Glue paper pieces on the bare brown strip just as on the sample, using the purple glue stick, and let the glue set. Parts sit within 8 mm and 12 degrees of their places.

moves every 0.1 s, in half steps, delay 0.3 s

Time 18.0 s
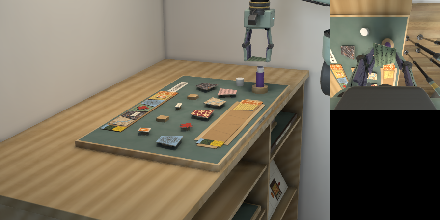C520 R575597655499600500590501456055e657560625

hold
hold
R499496499
R497490497
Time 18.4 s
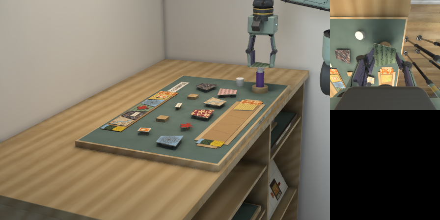C520 R576601656500600500590501456055e658561625

R490492484
R485500471e497488497
R490508478
R497512492
hold
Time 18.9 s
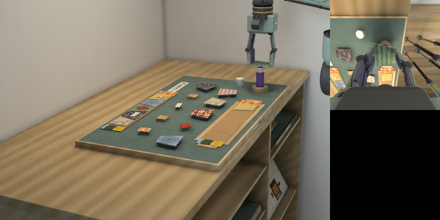C520 R575599654499600500590501456055e658560625

R500500500
R497482495
R492462485
R479466452
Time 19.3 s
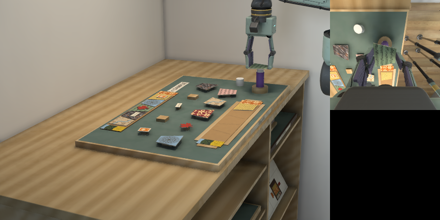C520 R574601651500600501590501456055e658560625

R464488420
R457506406
R454516404
R456526405e471482509
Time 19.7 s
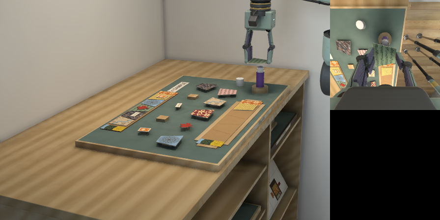C520 R571595646499600500590501456055e656556625

R457530406
R457532406497500500500
R458532409e441514533
R457532406e431516535
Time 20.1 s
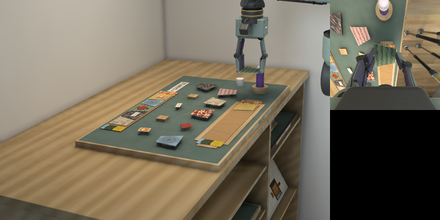C520 R562598626500600501590501456055e651552626

R458534409e423516533
R461538412e414520531
R464542423e419512522
R474544442
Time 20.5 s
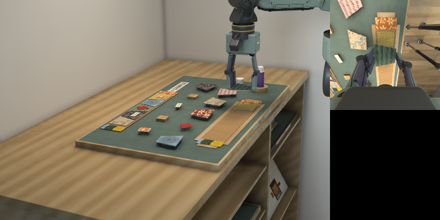C520 R552605605500600501590500456055e638552632

R485538468
R493524486
hold
hold
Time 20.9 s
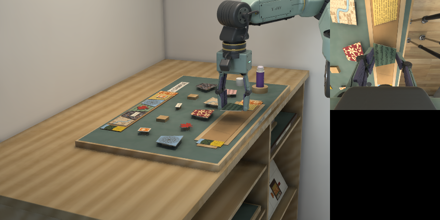C520 R545614588501600501590500456055e621554637

hold
R500508500
R500516500
R500516500
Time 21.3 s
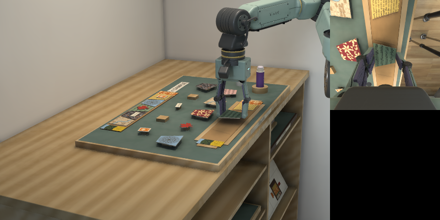C520 R544617587500600500590500456055e619555637

R501510501500500500510
R500506500
R500502500
hold
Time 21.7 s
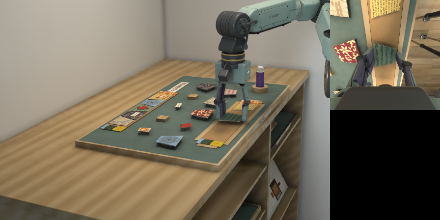C520 R544620587500600500590500456055e619555637

R500498500
R500492500
R500486500
R500490500
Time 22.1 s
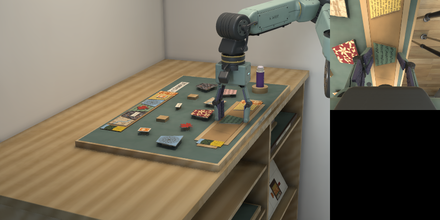C520 R544620587500600500590500456065e619556638

hold
R500500500
R500500500501500499469
hold
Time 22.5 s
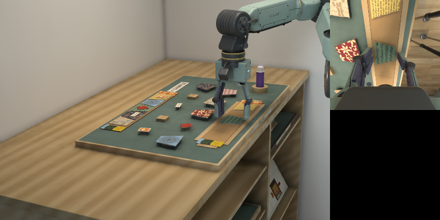C520 R544618587500600500590500456065e619555637

hold
hold
hold
hold
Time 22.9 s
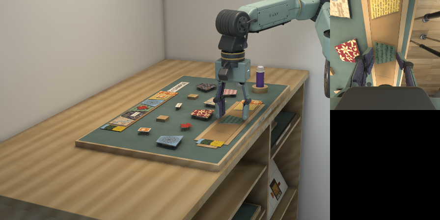C520 R544618587501600500590500456055e619555637

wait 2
R500502500
R500508500
R500510500
R500508500
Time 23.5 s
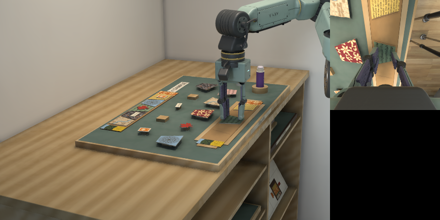C520 R544618587500600500590500456034e619555637

hold
R500504500
R500504500500500500500
hold
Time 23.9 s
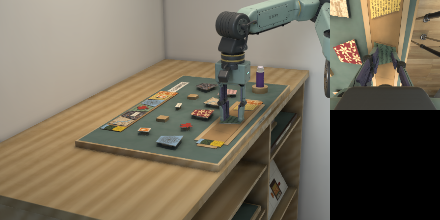C520 R544620587500600500590500456034e618555637

hold
R500480503500500500537
R498456511
R490450542500504500500
R483460573500508500500
R480476592500508500500
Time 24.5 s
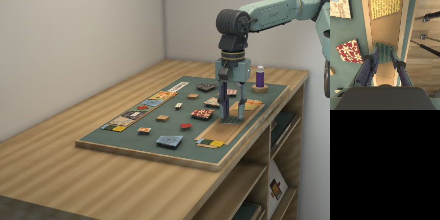C520 R544617587500600501590500456036e619555637

R479488599500510500500
R479496599500510500500
R480502595501508499500
R483510573503506500500
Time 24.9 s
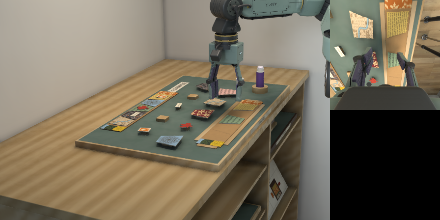C520 R540609604500600500587500451068e624555637

R489518549
R494514524
hold
hold
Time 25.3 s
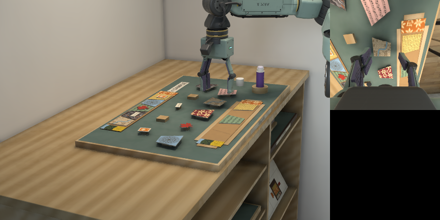C520 R536610622500600500584500446071e625558637

hold
R500520500500498500500
R500538500
R500538500
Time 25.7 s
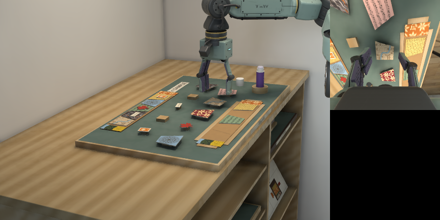C520 R536611624500600501584500446071e625559638

R500528500
R499516499
hold
hold
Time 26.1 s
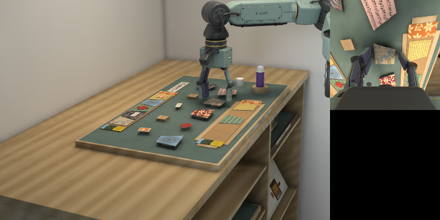C520 R536618624500600500585500447071e625562639

R501498501500500500475
hold
R500500500
hold
hold
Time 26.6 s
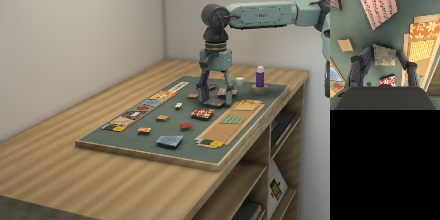C520 R536619624500600500585500447071e625563639

hold
hold
hold
R500496500
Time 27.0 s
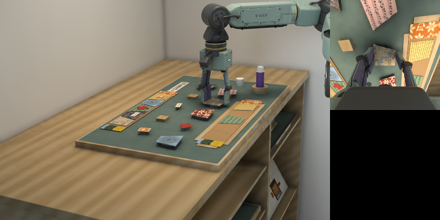C520 R536619624500600500585500447055e625563639

R501478501
R504456504
R521442516500498500500
R540436533500494500500
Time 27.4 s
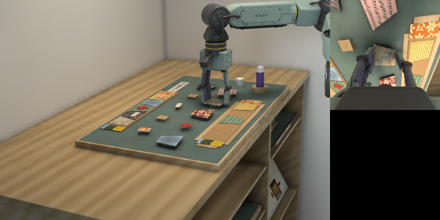C520 R536619624500600500585500447055e625563639

R555442546500492500500
R566452553499492499500
R569460555499492499500
R570462557500492500500
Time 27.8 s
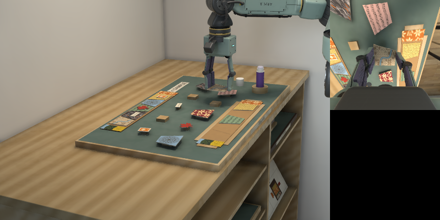C520 R540608627500600501586501449055e630559637

R570468557501494499500e554494475
R573476559e556474464
R572488561500498497500e552478466
R570498559e547500474
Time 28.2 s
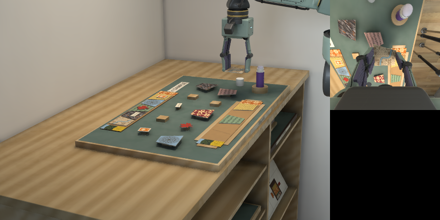C520 R555598639499600500589501454055e643559633

R552516544
R531530525
R513532512
R503524503
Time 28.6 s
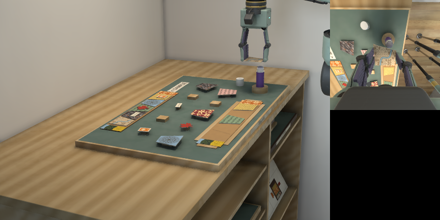C520 R571594652500600500590500456055e654557626

R500514500
hold
hold
R500496500
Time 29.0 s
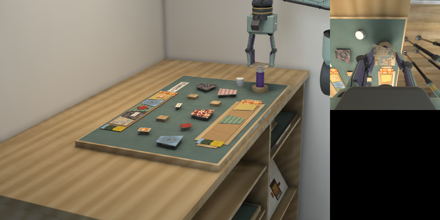C520 R575600656500600500590500456055e658560625

R500490497
R492492482
R484498470
R486506477
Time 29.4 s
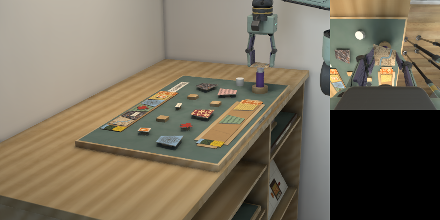C520 R576600656500600500590500456055e658560625

R495512490
R500510500499500501500
R500500500
R498482496
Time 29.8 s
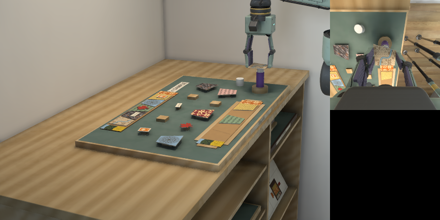C520 R573600651501600500590500456055e657559625

R493464486
R479468457
R466484427
R459500413
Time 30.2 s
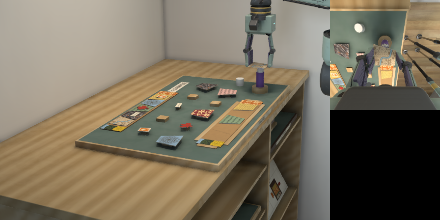C520 R573598650500600500590500456055e657559625

R459508410e479478503
R459514410
R459518410
R458520412
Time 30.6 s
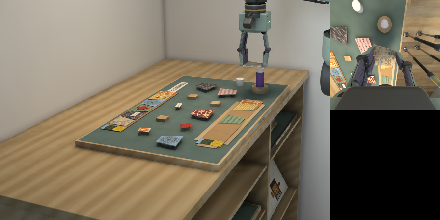C520 R565595635500600501590500456055e654555626

R458520409e448496523
R458518412e439508529
R458520409e431504527
R458520412e418512529
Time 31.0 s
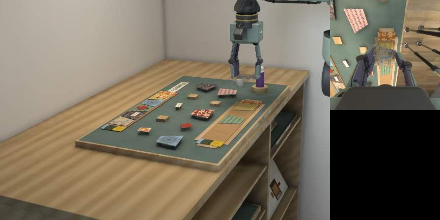C520 R556599615500600501590500456055e646550627

R458520409e410510527
R459520410e399516523
R459520410e396506512
R458520412e391508505
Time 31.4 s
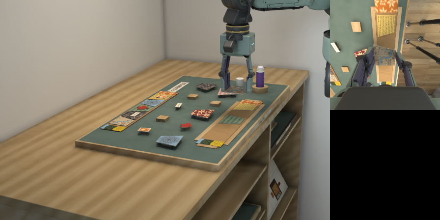C520 R547603595500600500590500456055e630551634

R459520413e387512499
R461528417e393510491
R466534427e399526488
R475538446e423530491
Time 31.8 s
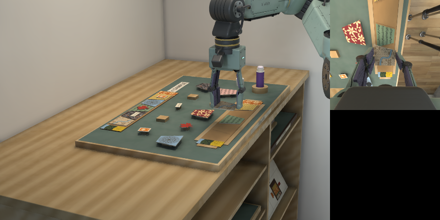C520 R538608575500600500590500456055e607552636

R484536470e456520493
R494520489e484510497
Re499502499
hold
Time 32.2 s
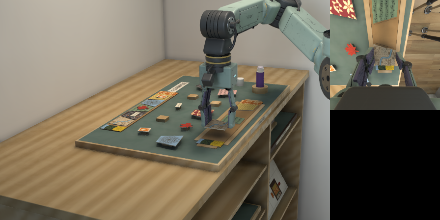C520 R532616561500600500590500456055e585557634

R500500500
R500502500
R500508500
R500516500
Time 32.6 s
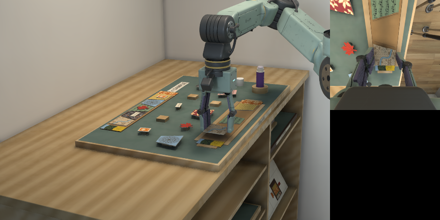C520 R531617560500600500590500456055e584558634

R500516500
R500510500500500500510
R500506500
hold
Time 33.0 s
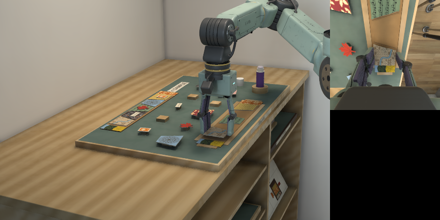C520 R531619560500600500590500456055e583558634

hold
R501498501
R501492501
R500486500
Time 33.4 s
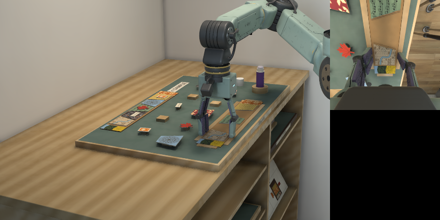C520 R531620560500600500590500456065e583559634

hold
hold
R500500500500500500469
hold
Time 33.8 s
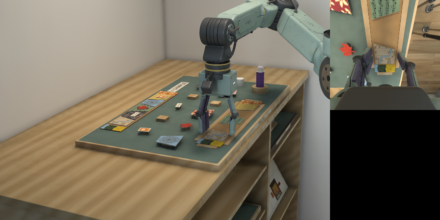C520 R531618560500600500590500456065e583558634

hold
hold
hold
hold
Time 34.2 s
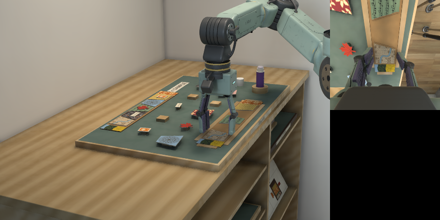C520 R531618560500600500590500456058e583558634

hold
hold
hold
R500504500
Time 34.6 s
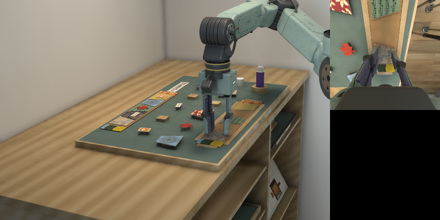C520 R531618560500600500590500456034e583558634

R500508500
R500510500
R500508500
hold
R500504500501500499500
hold
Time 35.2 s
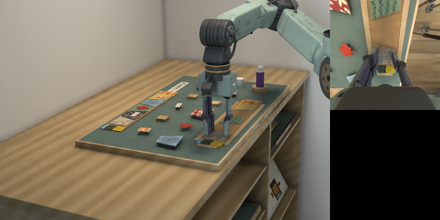C520 R531620560500600500590500456034e583559634

hold
R499482499500500500537
R491460498
R467452489500496500500
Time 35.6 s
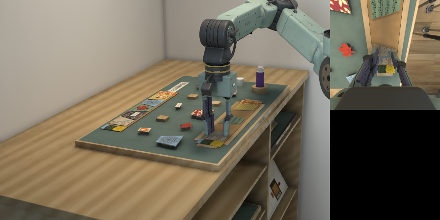C520 R531620560500600500590500456034e583558634

R441460480500490500500
R420474472500488500500
R412486470500488500500
R410496472500488500500
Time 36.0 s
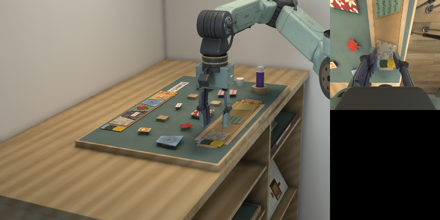C520 R528613559500600500590500457047e581555632

R418502473500488500500
R436510478500492503500
R458518487
R480514496
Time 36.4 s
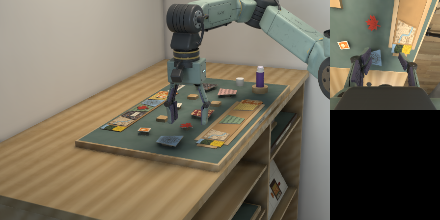C520 R510609553501600500594499465071e565554624

hold
R500500500
R500500500500500500500
R500500500
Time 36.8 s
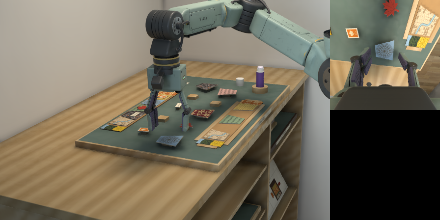C520 R500612550500600500595500469071e557556619

R500502500
R500518500
R499536501
R499538501
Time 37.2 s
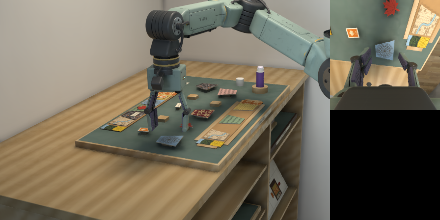C520 R500612550500600500595500469071e557556619

R500528500
R503514500
hold
hold
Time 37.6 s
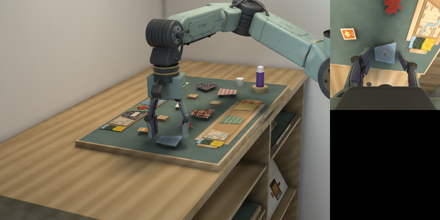C520 R499618550500600500595500469071e556559620

R499500501500500500475
hold
R500500500
hold
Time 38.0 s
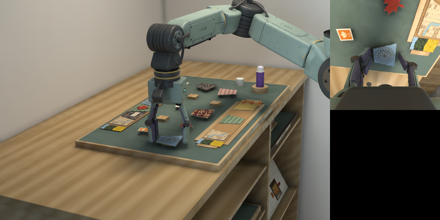C520 R500620550500600500595500469071e556559620

hold
hold
hold
hold
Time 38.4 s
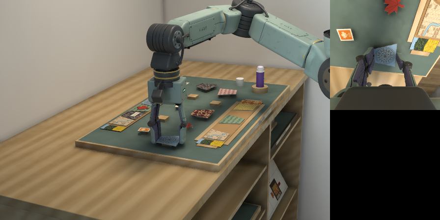C520 R500620550500600500595500469055e556559620

R500496500
R501474501
R506452508
R522448533500502500500
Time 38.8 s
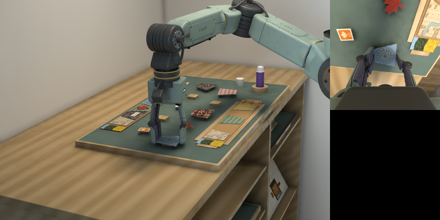C520 R500620550500600500595500469055e556559620

R540456557
R553468576499504499500
R559480581
R562486584501504499500
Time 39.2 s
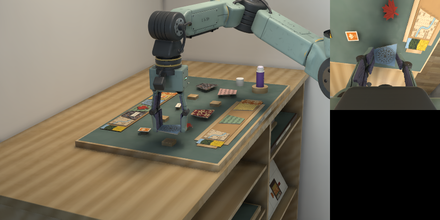C520 R502611553500600500595500468055e560556622

R562486584501504499500
R562486584
R562488587500504497500
R561488586
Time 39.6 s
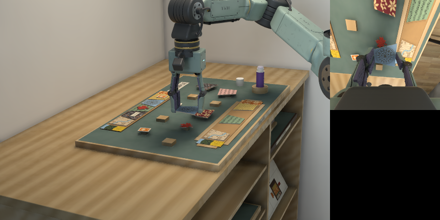C520 R514606571499600500594501465055e580556632

R561486586501504499500e598504509
R560486583501504499500e603488498
R560486583501504499500e600496495
R559486584e596494488
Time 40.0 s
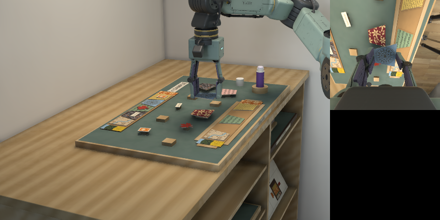C520 R528603589500600500593500463055e602560639

R561486586500504500500e594486479
R562486584e585498479
R562486584501504499500e576492474
R561486586501504499500e570484469
